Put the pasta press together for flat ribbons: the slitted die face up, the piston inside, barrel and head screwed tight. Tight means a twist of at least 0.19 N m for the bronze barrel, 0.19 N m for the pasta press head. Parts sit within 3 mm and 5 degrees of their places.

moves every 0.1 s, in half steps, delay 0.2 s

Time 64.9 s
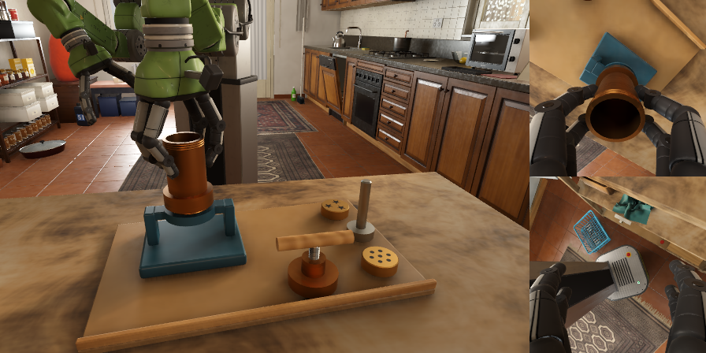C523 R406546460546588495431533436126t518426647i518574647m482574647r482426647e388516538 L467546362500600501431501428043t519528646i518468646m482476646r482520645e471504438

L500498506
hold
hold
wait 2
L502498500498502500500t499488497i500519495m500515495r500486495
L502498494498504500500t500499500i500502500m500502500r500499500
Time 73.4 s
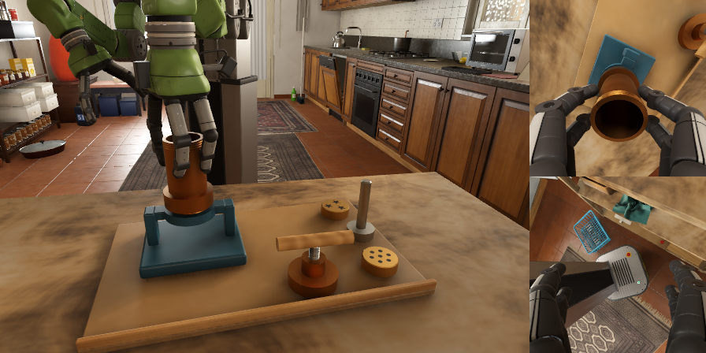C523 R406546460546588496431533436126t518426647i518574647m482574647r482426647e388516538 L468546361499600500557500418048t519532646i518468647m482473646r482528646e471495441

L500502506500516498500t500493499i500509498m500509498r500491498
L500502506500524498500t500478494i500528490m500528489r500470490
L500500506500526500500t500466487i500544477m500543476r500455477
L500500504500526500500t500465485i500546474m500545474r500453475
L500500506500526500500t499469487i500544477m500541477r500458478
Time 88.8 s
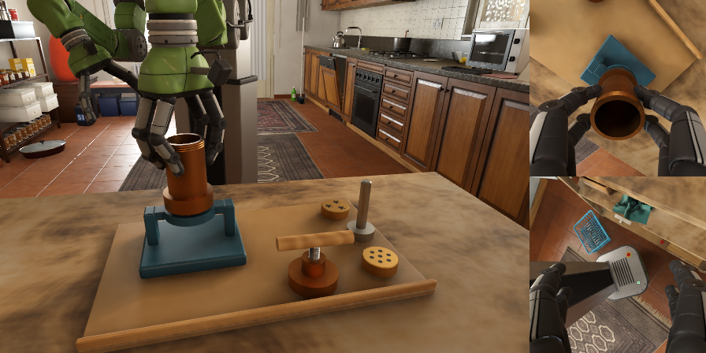C523 R406546460546588495431533436126t518426647i518574647m482574647r482426647e388516538 L469545361500600500437500422038t519527646i518473646m482474646r482526646e471500439

R498470504e494474476 Le502490480
R498472504e494476476 Le502490480
R498478504e494480476 Le502490480
R498482504e494484478 Le502490480
R498486504e494486478 Le502490478
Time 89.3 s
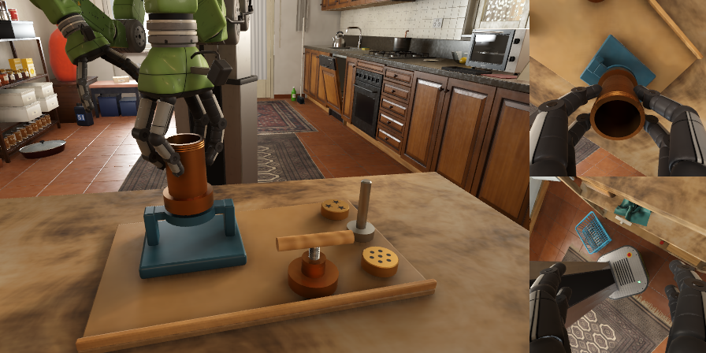C523 R406537460546588495431533436126t518426647i518574647m482574647r482426647e388507538 L469545361500600500437500422038t519526646i518473646m482474646r482526646e471497440

R498488504e494488478 L498498504e502492478
R500494504e494494478 Le502494478
Re494500478 Le502494478
R498502506
hold
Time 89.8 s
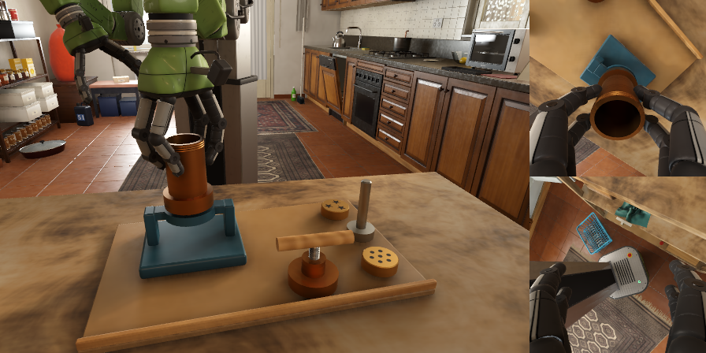C523 R406534460546588495431533436126t518426647i518574647m482574647r482426647e388504538 L469545361500600500437500422038t519526646i518473646m482474646r482526646e471496440

hold
L500498504500500500500t499485495i500523492m500523492r500479493
Lt500494499i500510498m500510498r500491498
Lt500501500i500499500m500499500r500501500
Lt500501500
Lt500502500i500499500m500499500r500502500
Lt500502500i500499500m500499500r500502500
L498500506t500504500i500496500m500496500r500504500
Lt500507500i500492500m500492500r500509500
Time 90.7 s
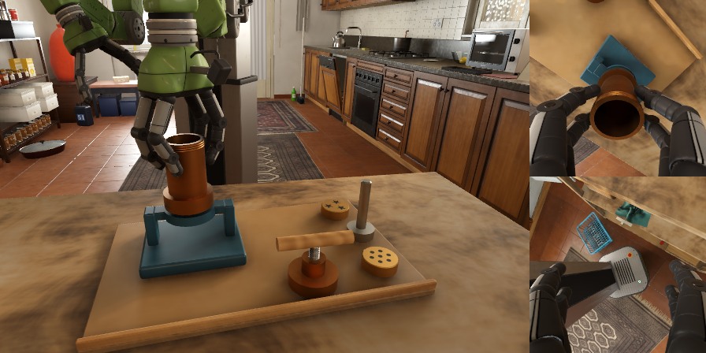C523 R406534460546588495431533436126t518426647i518574647m482574647r482426647e388504539 L469545361500600500437500422043t519529646i518470647m482470647r482529646e471495440

Li500493500m500491500r500507500
Lt499504500i500496500m500495500
Lt499502500
hold
Lm500501500
hold
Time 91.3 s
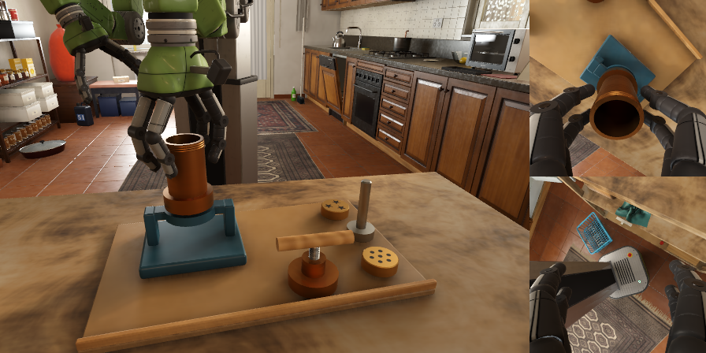C523 R406534460546588495431533436126t518426647i518574647m482574647r482426647e388504539 L469545361500600500437500422057t518536646i518463647m482462647r482537646e471495440

L500500506500498500500
L500500506500480500500
L498500506500454500500
L498500506500426500500
L498500506500404500500
L500498506500392500500
L500500506500390500500
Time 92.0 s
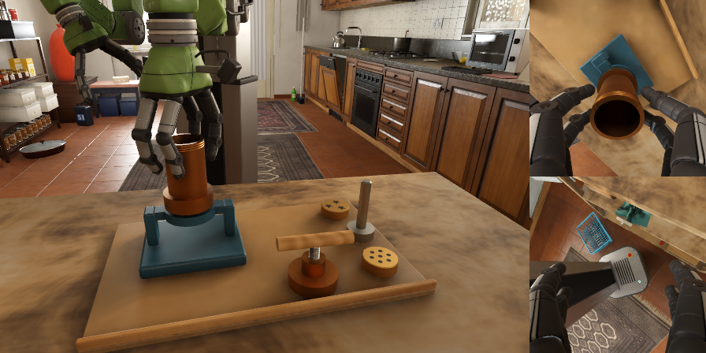C523 R406534460546588496431533436126t518426647i518574647m482574647r482426647e388504539 L469545361500600501466500406057t518537646i518463647m482463647r482537646e471493441

L498500506500392498500
L498500506500392498500
L498500506500390500500
L500500506498390500500
L500500506500390500500e502494476
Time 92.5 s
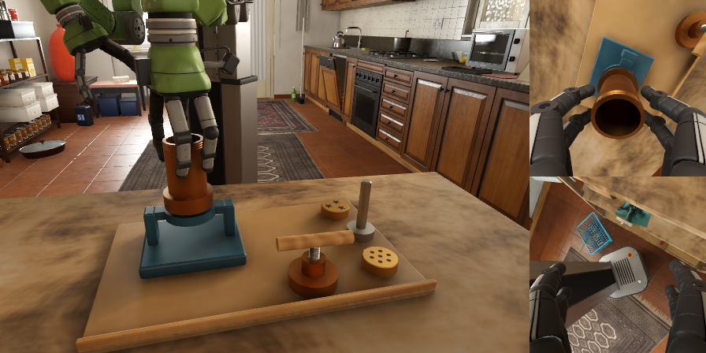C523 R406534460546588496431533436126t518426647i518574647m482574647r482426647e388504539 L469545361500600500563500422058t518537646i518463647m482463647r482537646e471488441

L498500506500390500500
L498500506500390500500e502504474
L498500506500390500500
L500500506500392500500
L500500506498392500500
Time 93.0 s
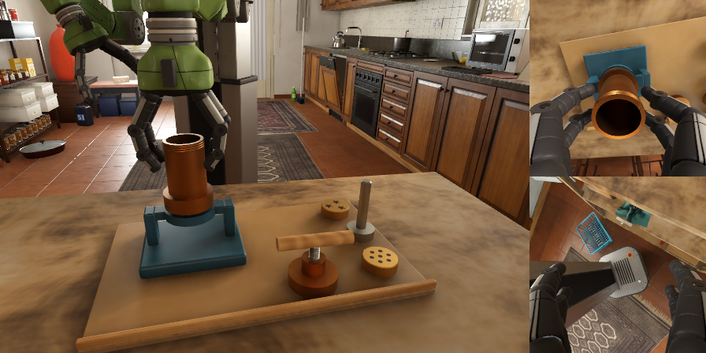C523 R406534460546588495431533436126t518426647i518574647m482574647r482426647e388504538 L469545361500600500599500515058t518537646i518463647m482463647r482537646e471486442

L500502506500390500500
L498500506500390500500
L498498506500390500500
L498500508500392500500
L500502506500406500500
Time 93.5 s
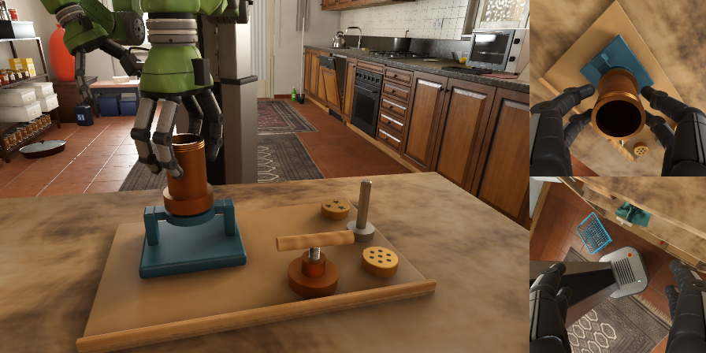C523 R406534460546588495431533436126t518426647i518574647m482574647r482426647e388504538 L469545361500600500538500593058t518537646i518463647m482463647r482537646e471481442

L500486498496428498500
L500476496494458500500
hold
L498466490490498500500
hold
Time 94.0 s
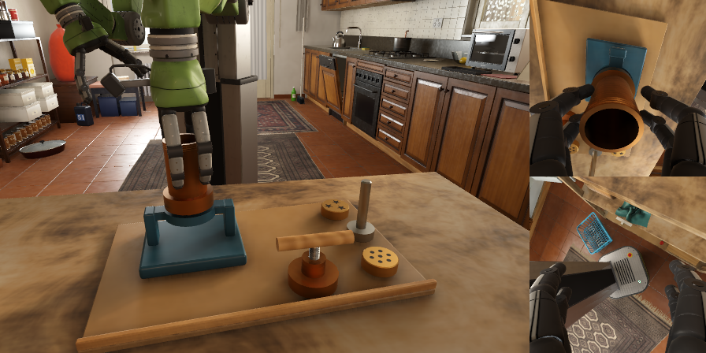C523 R406534460546588496431533436126t518426647i518574647m482574647r482426647e388504538 L469549363500600504464496593059t518537646i518462647m482463647r482537646e471479441

Li500503500e502504478
hold
hold
R498502504 Li500501500
hold
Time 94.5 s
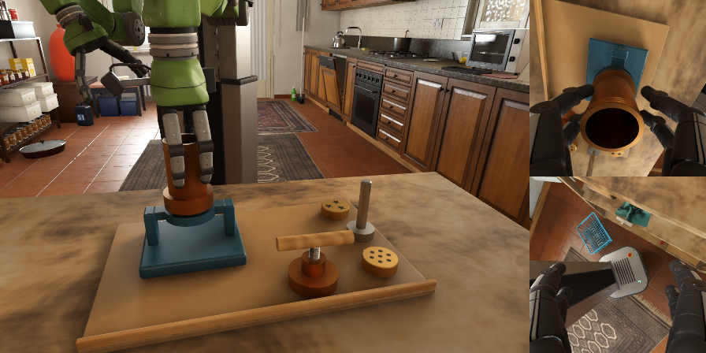C523 R406534460546588495431533436126t518426647i518574647m482574647r482426647e388504538 L469549363500600503463497593058t518537646i518463647m482463647r482537646e471480442

L498472494
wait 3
R498500504
R498494504e494496476 L498472494e502496476
R498486506e494486476 Le502488478
R498476506e494478476 L498478496e502480474
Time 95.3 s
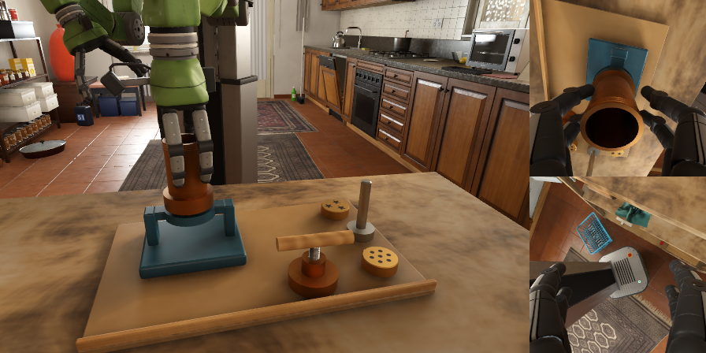C523 R406533460546588495431533436126t518426647i518574647m482574647r482426647e388504538 L469549363500600503463497593058t518537646i518463647m482463647r482537646e471480441

R498470506e494474476 Le502478474
R498470504e494472476 Le502482474
R498470504e494472474 L500500506e502486472
R498474506e494474476 Le500490472
R498480506e494480478 L500504508e500490472
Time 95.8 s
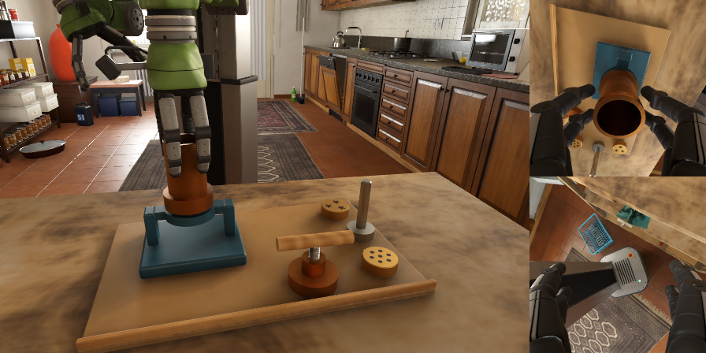C523 R406525460546588495431533436126t518426647i518574647m482574647r482426647e388497538 L469544361500600500463500593057t518537646i518463647m482463647r482537646e471475442

R500490504e494488476 Le500492472
Re492498474
R498502506 L498500508
hold
hold
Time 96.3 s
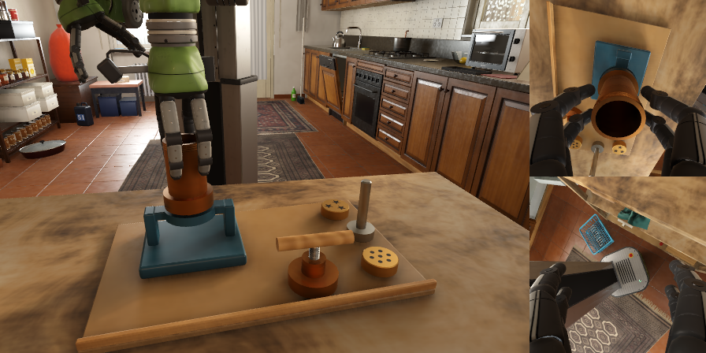C523 R406521460546589496431533436126t518426647i518574647m482574647r482426647e388492538 L469545361500600500463500593057t518537646i518463647m482463647r482537646e471472441

hold
L500500506500504500500t500496500i500505500m500504500r500496500
L500500506500506500500t500490500i500510500m500510500r500490500e502512474
Re492502474 L498500506500506500500t500496500i500506499m500506499r500494500e502518474
Re492498474 L498502508500506500500t500485497i500522494m500523494r500478495e502518476
L498500506500506500500t500501500i500503500m500503500r500500501
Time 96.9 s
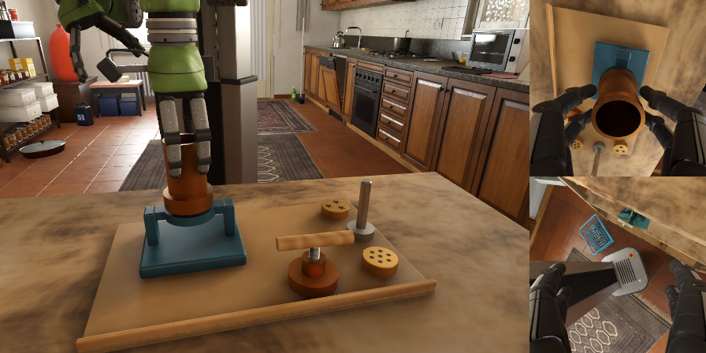C523 R406521460546588495431533436126t518426647i518574647m482574647r482426647e388492538 L469545361500600500465500594050t518533646i518467647m482466647r482533646e471472441

L500500506500512500500t500493499i500511498m500511498r500489498
L500500506498530500500t500480494i500529490m500529490r500470489
L498500508498552500500t500467486i500544477m500544478r500453476
L498500506500576500500i500544477m500544477r500454476
L498500506500596500500t499473489i500540481m500540481r500460481
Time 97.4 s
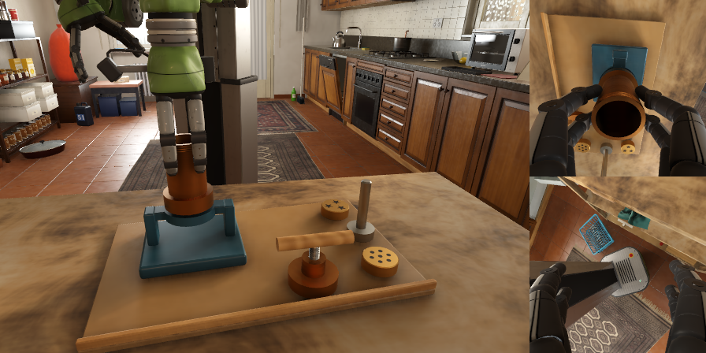C523 R406521460546588496431533436126t518426647i518574647m482574647r482426647e388491539 L469545361500600500479500598039t519528646i518473646m482473646r482529646e471475442

L500500506500606500500t499477491i500535484m500536484r500464484
L500500506500608500500t499479492i500532486m500533486r500467486
L500500506500606500500t499481493i500530488m500530488r500469488
L498500506500608500500t498482494i500529489m500529489r500470489
L498500506500608500500i500528489m500528489r500471489
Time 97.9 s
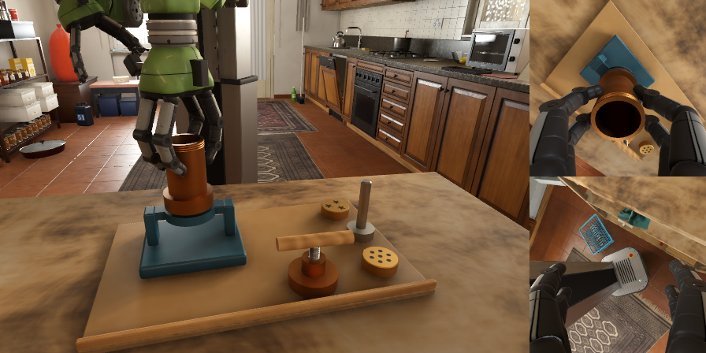C523 R406521460546588495431533436126t518426647i518574647m482574647r482426647e388491539 L469545361500600500562500579036t520526646i518474646m482473646r482527646e471479442

L500500506500606500500t498483494
L498500504500606500500i501527490m501527490r501472490
L498500504500606500500i501527490m501527490r501472490
L498500504500608500500
L498500504498608500500t499481493i501528489m501529489r501470488
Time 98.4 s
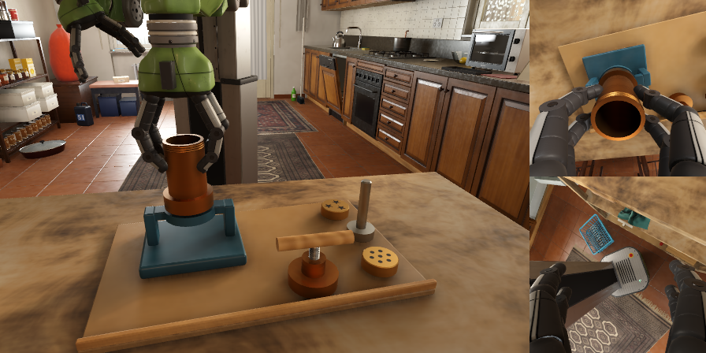C523 R406521460546588495431533436126t518426647i518574647m482574647r482426647e388491539 L469545361500600500599500489037t519527646i518474646m482473646r482528646e471483442

L498500504498606500500
L498500504500608500500
L498500504500606500500
R498502504 L498500504500606500500
L498500504500606500500i501529489m501529489r501470489
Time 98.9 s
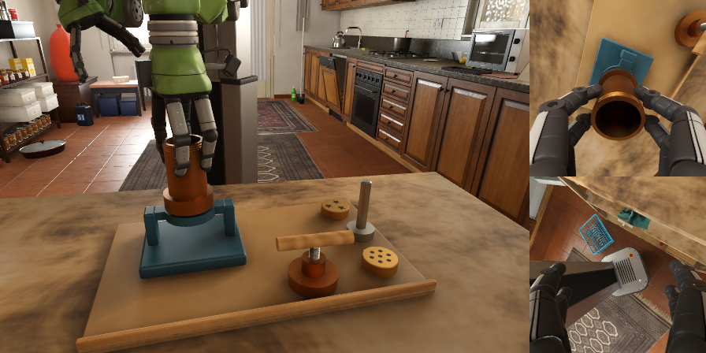C523 R406521460546588495431533436126t518426647i518574647m482574647r482426647e388491538 L469546361500600500534500406037t519527646i518474646m482473646r482528646e471488442

L498500504500604500500
L498500506500588500500
L496500506500564500500
L496500506500536500500i501529489m501529489r501470489
Li501529489m501529489r501470489
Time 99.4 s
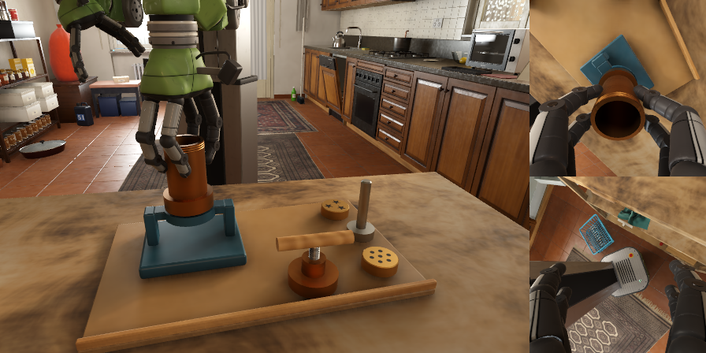C523 R406521460546588495431533436126t518426647i518574647m482574647r482426647e388491538 L469546361500600501452500412037t519527646i518474646m482473646r482528646e471491441

Li501529489m501529489r501470489
Li501529489m501529489r501470489
Lt499486495i501522492m501522492r501477492
Lt500495499i500508498m500508498r500492498
Lt500501500i500499500m500499500r500501500
L498500506t500501500m500499500r500501500
L498500506t500502500i500499500m500499500r500502500
Lt500502500i500499500m500499500r500502500
Lt500505500i500495500m500495500r500505500
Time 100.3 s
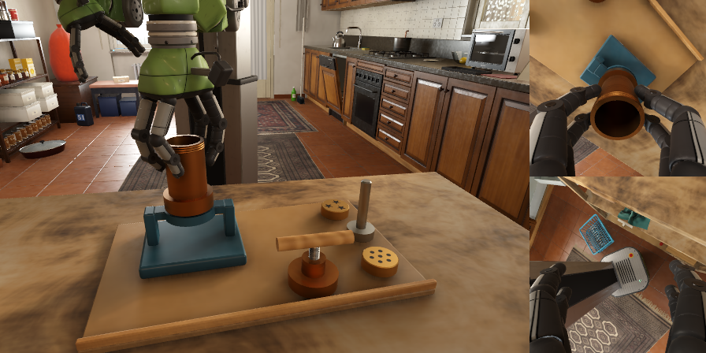C523 R406521460546588495431533436126t518426647i518574647m482574647r482426647e388491539 L469546361500600501438500421043t520529646i518471646m482470646r482530646e471492441

Lt499506500i500494500m500494500r500505500
Lt499504500i500494500
Li500497500m500498500
Li500499500
hold
L500500506500496500500t500501501
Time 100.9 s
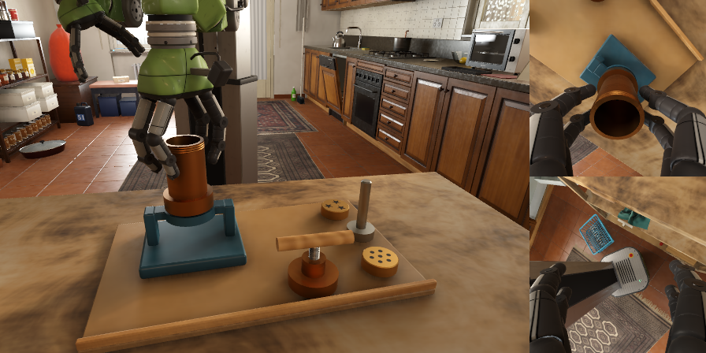C523 R406521460546588495431533436126t518426647i518574647m482574647r482426647e388491539 L469546361500600501438501421054t519534646i518464646m482465646r482535646e471492441

L498500506500476500500
L498500506498450500500
L498498506498422500500
L500500506500402500500
L500500504500394500500
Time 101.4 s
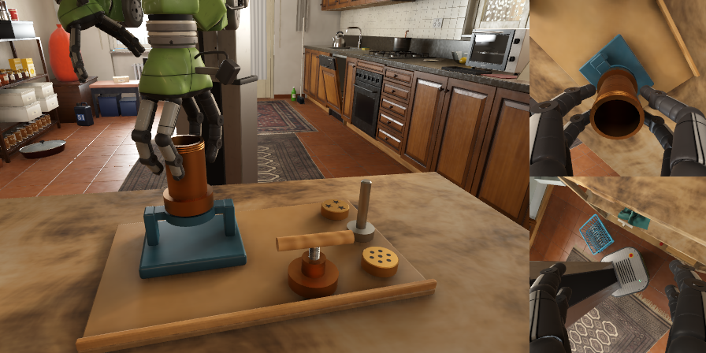C523 R406521460546588496431533436126t518426647i518574647m482574647r482426647e388491538 L469546361500600500470500405055t519535647i518464646m482465646r482535646e471490442

L500500506500394500500
L498500506500394500500
L498500506500394500500
L498500506500394500500
L498500506500392500500
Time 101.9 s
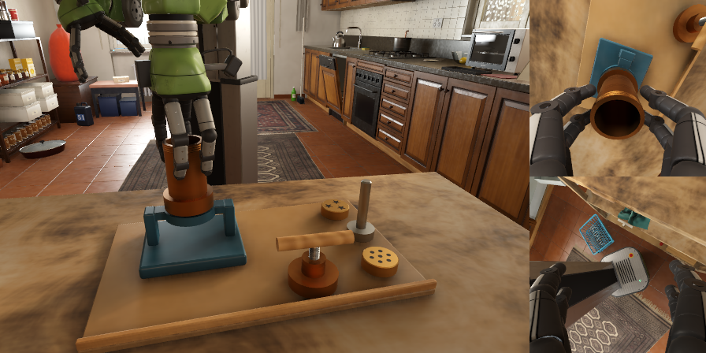C523 R406521460546588496431533436126t518426647i518574647m482574647r482426647e388491538 L469546361500600500557500418055t519535647i518464646m482465646r482535646e471487442

L500500506500392500500
L500500506500394500500
L498500506500394500500
L498500506500394500500
L498500506500394500500
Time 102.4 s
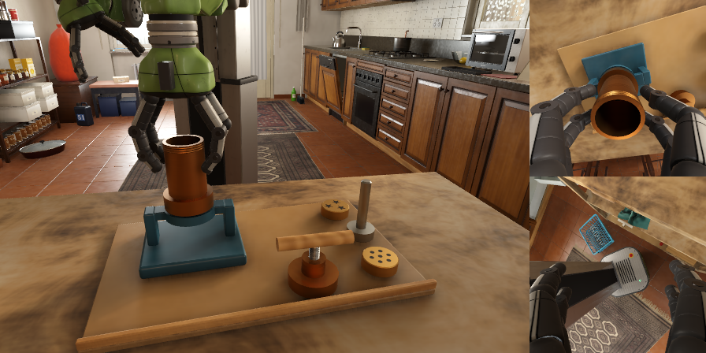C523 R406521460546588496431533436126t518426647i518574647m482574647r482426647e388491538 L469546361500600500600500505055t519535647i518464646m482465646r482535646e471482442

L500500506500394500500e502500474
L500500506500392500500
L500502508500392500500
L498500506500392498500
L498500506500396500500
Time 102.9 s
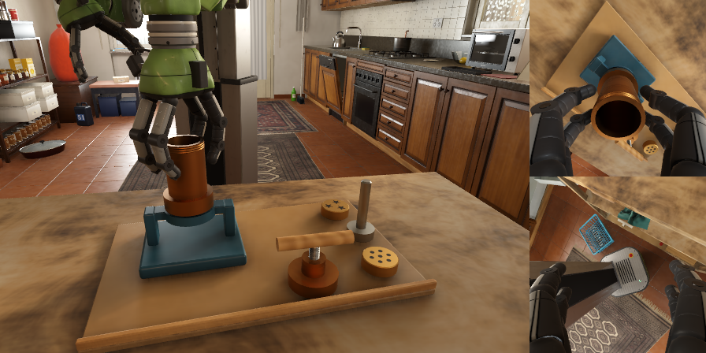C523 R406521460546588495431533436126t518426647i518574647m482574647r482426647e388492538 L469546361500600500549500587055t519535647i518464646m482465646r482535646e471479442

L498498506498414500500
L500500506498436500500
L500500508500464500500
hold
L498502506
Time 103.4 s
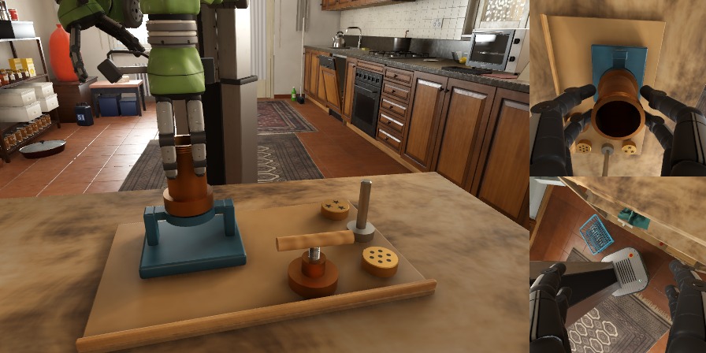C523 R406521460546588495431533436126t518426647i518574647m482574647r482426647e388492538 L469545361500600500471500596055t519535647i518464646m482465646r482535646e471475442

hold
Lt500497500i500502501m500502501r500498501
L500500506500504500500t500495500i500508501m500508501r500495501
L500500508500506500500t500495500i500510500m500505500r500495500e502510474
Re492502474 L498500508500508500500t500495500i500506500m500505500r500495500e502518476
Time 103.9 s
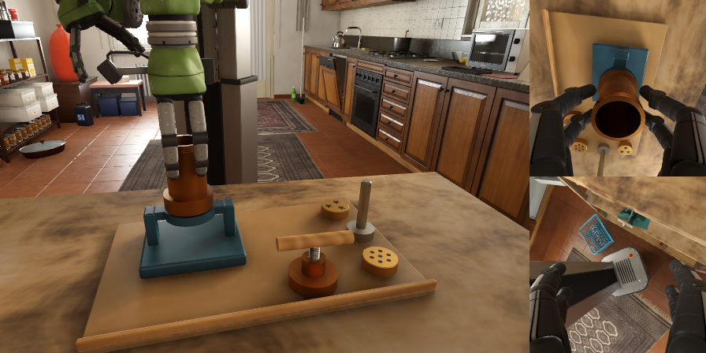C523 R406521460546588496431533436126t518426647i518574647m482574647r482426647e388492538 L469546361500600500471500596053t519534647i518465647m482466647r482534647e471475442

L498500508500512500500t500495500i500504500m500505500r500494500
L498500506500528500500t500496499i500506499m500506499r500495499
L498500506498548500500t500486495i500523492m500522493r500479493
L498500506498574500500t500476491i500537484m500535485r500465486
L498500506500592500500t500476491i500536484m500536485r500465485
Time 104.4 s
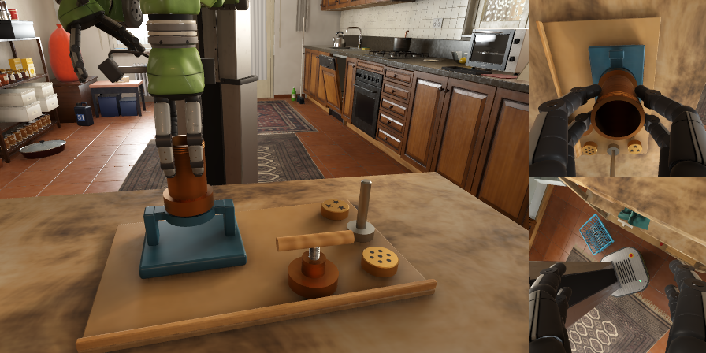C523 R406521460546588496431533436126t518426647i518574647m482574647r482426647e388491538 L469545361500600500489500599041t519528647i518472647m482471647r482529647e471477442

L498500506500600500500t499478492i500534486m500533487r500467487
L500500506500600500500t499480493i500531487m500530488r500470488
L500500506500600500500t499481493i500529488m500528489r500471489
L500498506498598500500t499482494i500528489m500526490r500473490
L500500506498580500500i500527490m500526491
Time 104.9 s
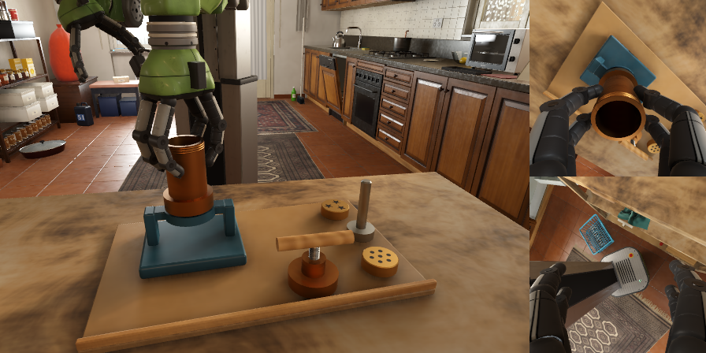C523 R406521460546588495431533436126t518426647i518574647m482574647r482426647e388491538 L469546361500600500569500572037t519527646i518474646m482474646r482528646e471481442

L500500506500560500500t499483495r500474491
L498498506500546500500m500525491
L498500506500536500500
L500500506500534500500i500526490
L500500506498534500500
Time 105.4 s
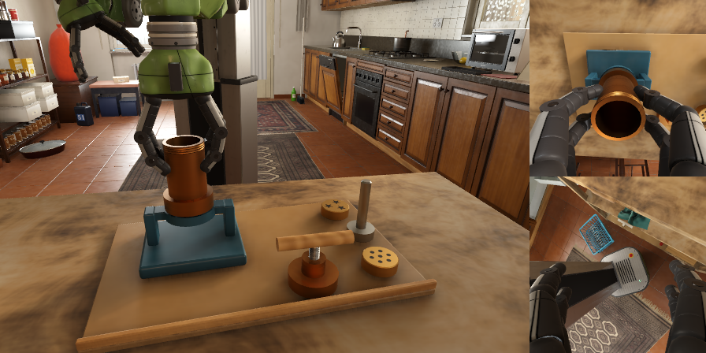C523 R406521460546588496431533436126t518426647i518574647m482574647r482426647e388491538 L469546361500600500598500518037t519527646i518474646m482473646r482528646e471484442

L500500506498534500500
L498500504500534500500t499484495i500525491m500524492r500475492
L498500504500534500500
L500500504500532500500
L500500504500532500500
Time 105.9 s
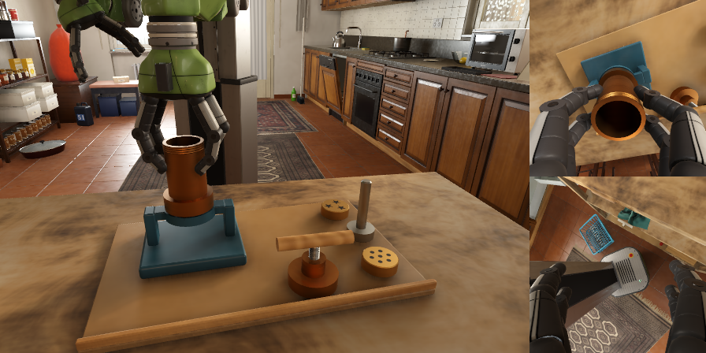C523 R406521460546588495431533436126t518426647i518574647m482574647r482426647e388491538 L469546361500600500599500485037t519527646i518474646m482473646r482528646e471485442

L498500504500534500500
L498500504500534500500
L498500504498534500500
L498500504498534500500
L498500504500534500500
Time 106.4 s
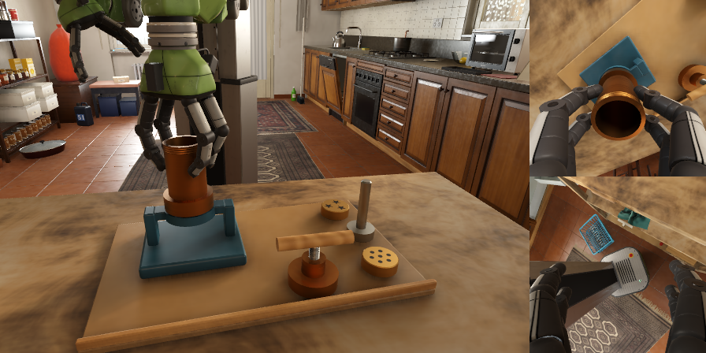C523 R406521460546588495431533436126t518426647i518574647m482574647r482426647e388491538 L469546361500600500589500455037t519527646i518474646m482473646r482528646e471486442

L498500504500536500500
L498500504500534500500
L498500504500526500500
L498500504500518500500
L498500504500514500500
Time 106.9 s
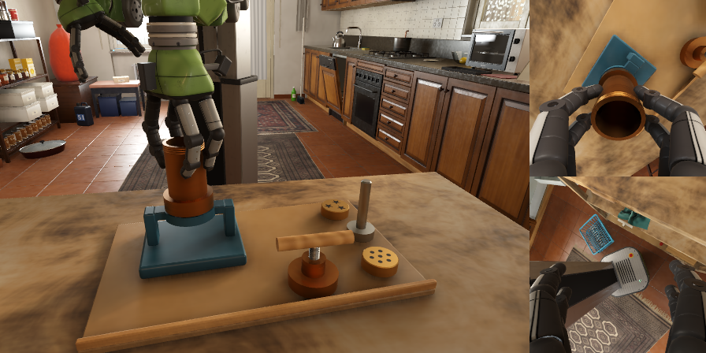C523 R406521460546588495431533436126t518426647i518574647m482574647r482426647e388491538 L469546361500600500572500430037t519527646i518473646m482473646r482528646e471488442

R500500504 L500500506500496500500
hold
R498502506
hold
hold
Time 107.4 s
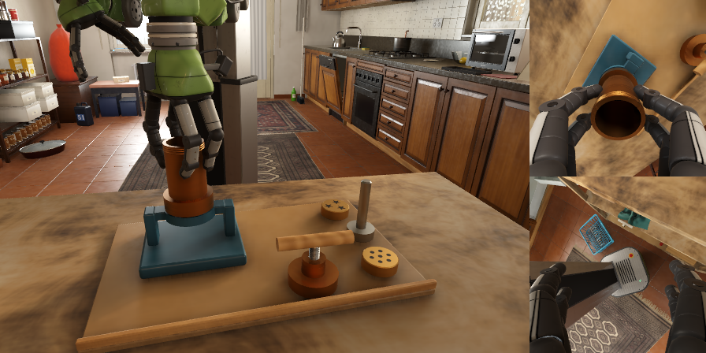C523 R406521460546588495431533436126t518426647i518574647m482574647r482426647e388491538 L469546361500600500571500430038t519527646i518473646m482474646r482528646e471488442

L498500506500512500500
L498500506500520500500
L500500506500522500500
R500500506 L500498506500496500500
hold
hold
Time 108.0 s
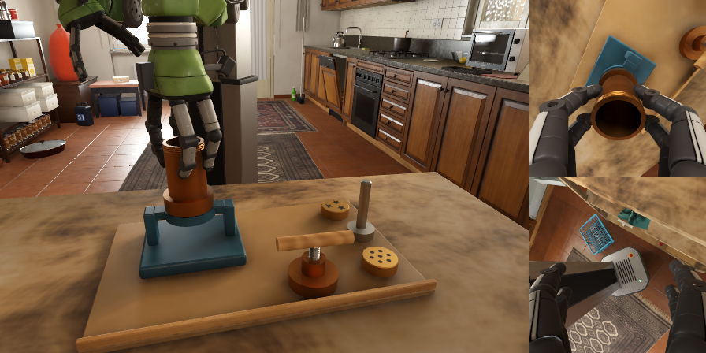C523 R406521460546588495431533436126t518426647i518574647m482574647r482426647e388491538 L469546361500600500564500423036t520526646i518473646m482473646r482528646e471488442

Lt499486495i501525491m501525491r501475491
hold
Lt499490497i501518495m501518495r501482495
L498500504500504500500t499497499i500505499m500505499r500495499
Lt500501500i500499500m500499500r500501500
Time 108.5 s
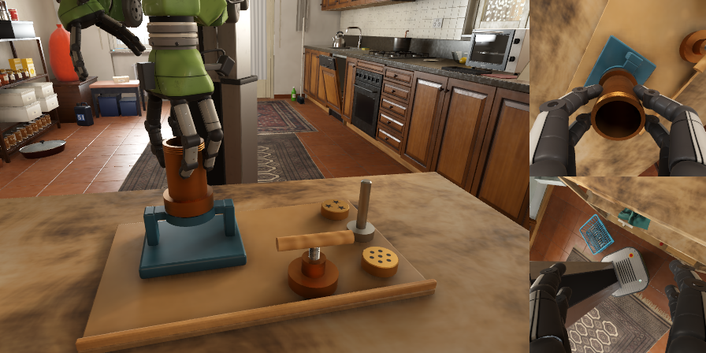C523 R406520460546588496431533436126t518426647i518574647m482574647r482426647e388491538 L469546361500600500568500427036t520526646i518474646m482473646r482528646e471488442

L498500506500500500500t500501500i500499500m500499500r500501500
R498504504 L498494504500498500500t500502500i500499500m500498500r500501500
L498478504t500502500i500498500m500498500r500502500
L498458506t499506500i500494500m500494500r500505500
L500450508t499507500i500494499m500494500
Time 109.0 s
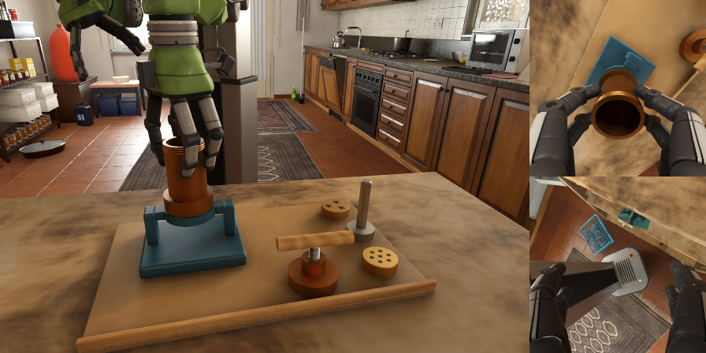C523 R406521460546588496431533436126t518426647i518574647m482574647r482426647e388491538 L469545361500600501568501427042t520529646i518471647m482470647r482531647e471488441

L510454510500502498500t499505500m500496500r500503500
L534462512502508490500t499502500i500498500m500499500
L560468515504516480500
L582470515504522472500
L596472517506524468500
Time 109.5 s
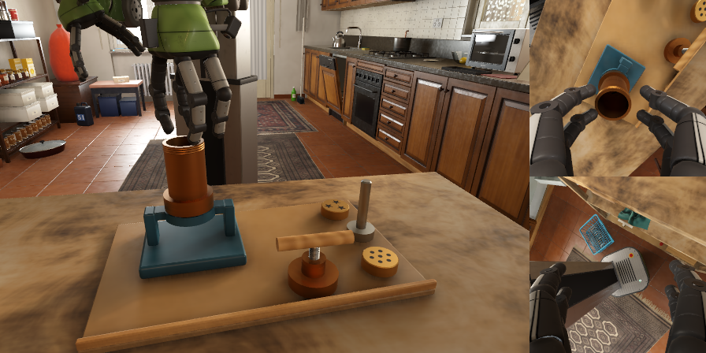C523 R406521460546588495431533436126t518426647i518574647m482574647r482426647e388491538 L474533362505600501564498424055t519535646i518464646m482465647r482535647e472482441

L602482519510526466500
L604496521512528466500
L602514521512528464500
L598532519514528464500
L596550519516526466500
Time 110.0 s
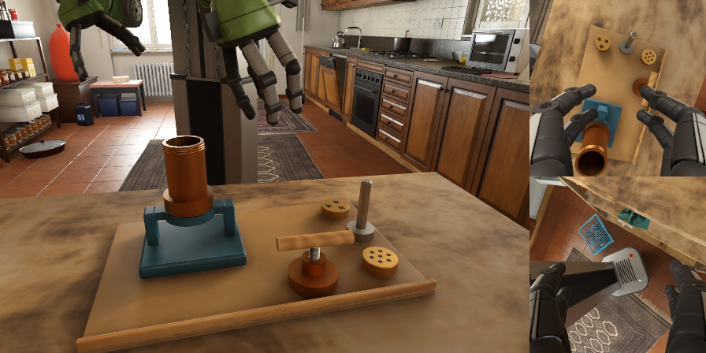C523 R406521460546588495431533436126t518426647i518574647m482574647r482426647e388491538 L505529366537593505539489409055t518535646i518465647m482465647r482535647e475487442

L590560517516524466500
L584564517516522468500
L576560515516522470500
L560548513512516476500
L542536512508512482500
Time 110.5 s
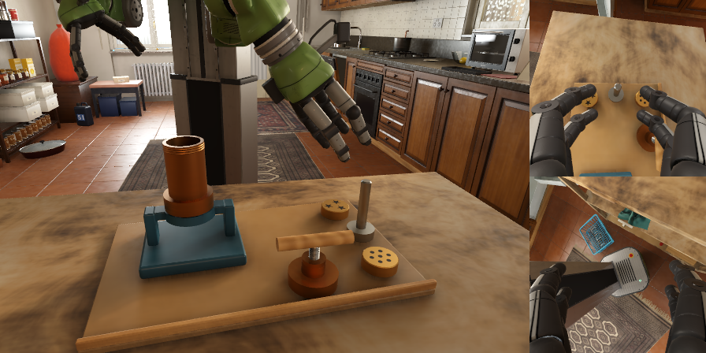C523 R406521460546588495431533436126t518426647i518574647m482574647r482426647e388491538 L530543369563577508516497401055t518535646i518465647m482465647r482535647e478499444

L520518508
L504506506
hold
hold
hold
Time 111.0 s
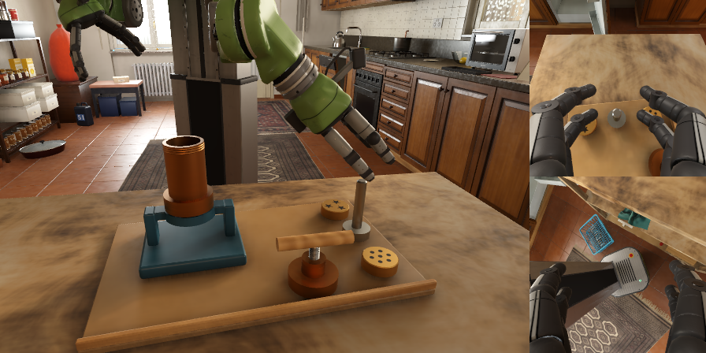C523 R406521460546588495431533436126t518426647i518574647m482574647r482426647e388491538 L536548370569572507511500401055t518535646i518465647m482465647r482535647e478502445

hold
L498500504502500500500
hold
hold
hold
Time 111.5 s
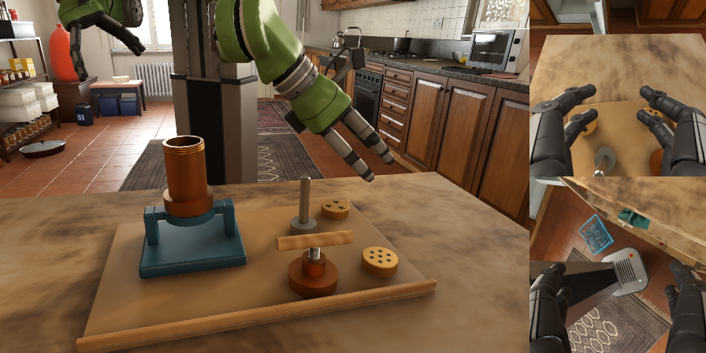C523 R406521460546588495431533436126t518426647i518574647m482574647r482426647e388491538 L536548370569572508511501401055t518535646i518465647m482465647r482535647e478502445

hold
L502496504482488502500t500497500i500504500m500504500r500496500
L504492502462474506500t500491500i500510500m500505500r500495500
L504490500448462509500t500490500i500505500m500505500r500495500
R498502506 L506488498442454513500t500496500i500505500m500505500r500495500
L506488498440448515500t500497500i500504500m500505500r500495500
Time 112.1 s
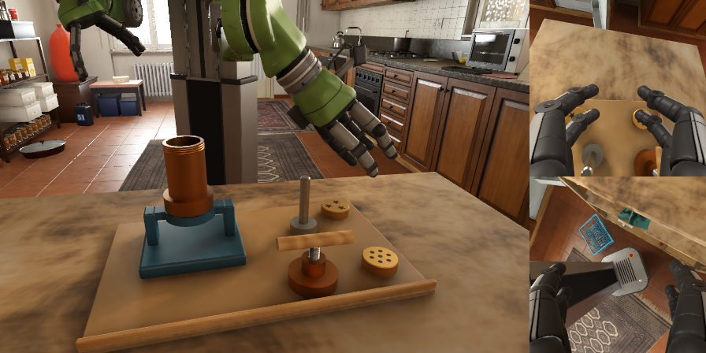C523 R406521460546588496431533436126t518426647i518574647m482574647r482426647e388491538 L536547370566575503524483404044t518530646i518470647m482468647r482531647e479502446

L504488498440446517500t500499500i500502499m500502499r500498499
L502490500440444521500t500492498i500511497m500510497r500490497
L500490502442444523500t500499500i500502500m500502500r500498500
L498494504446444525500t500496499i500508498m500508498r500492498
L498494502448442527500t500503501i500497501m500498501r500503501
